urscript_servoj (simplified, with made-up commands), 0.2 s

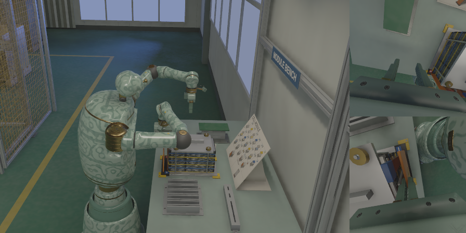R joints 98 1 -83 114 -132 121 164, 321 56 163, 0 0 -100, -100 5 0, 4. L joints 136 58 -117 101 -108 110 0, 495 337 247, 0 0 -100, -5 -100 0, 44. Torso joints 254. Base. Camera 288 -1688 1155, 5 90 -43, 100 -4 2
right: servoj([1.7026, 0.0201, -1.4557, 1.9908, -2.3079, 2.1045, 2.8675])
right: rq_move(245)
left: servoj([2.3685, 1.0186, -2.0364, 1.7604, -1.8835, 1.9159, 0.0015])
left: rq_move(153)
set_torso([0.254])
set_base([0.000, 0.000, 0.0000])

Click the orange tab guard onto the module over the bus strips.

right: servoj([1.6955, 0.0232, -1.4619, 1.9955, -2.3139, 2.0996, 2.8711])
right: rq_move(254)
